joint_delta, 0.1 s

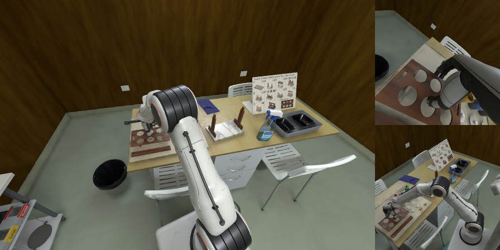R joints -8 37 95 -45 19 49, 765 76 66, 0 0 -100, 98 -18 0, 74, tips 22 17 177, 34 112 178, 9 112 178, -14 58 83, -30 58 75. Torso joints 473. Base. Head -24 43. Camera 18 124 794, 66 -29 -69, -40 -91 0

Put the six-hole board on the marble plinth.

R517448520581514387485t502533495i499484498m499483496r499501498l500501498 B500500500 E500500
